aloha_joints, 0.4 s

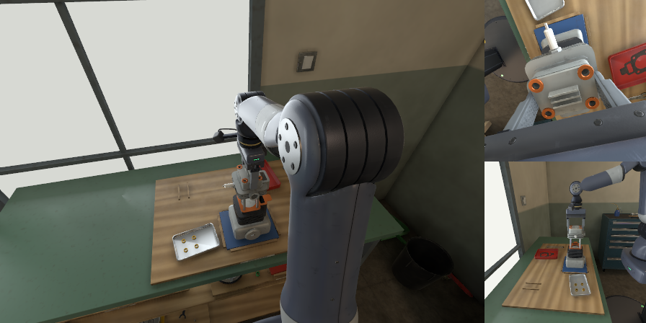R joints 1 25 82 0 74 88, 498 -6 276, -1 0 -100, 100 2 -1, 78. Torso joints 543. Base. Camera 24 133 757, 73 -18 -65, -24 -97 0
[0.016, 0.430, 1.423, 0.002, 1.297, 1.534, 0.71, 0.543, 0.000, 0.000, 0.000]

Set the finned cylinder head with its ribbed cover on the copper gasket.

[0.016, 0.436, 1.437, 0.003, 1.276, 1.534, 0.62, 0.544, 0.000, 0.000, 0.000]
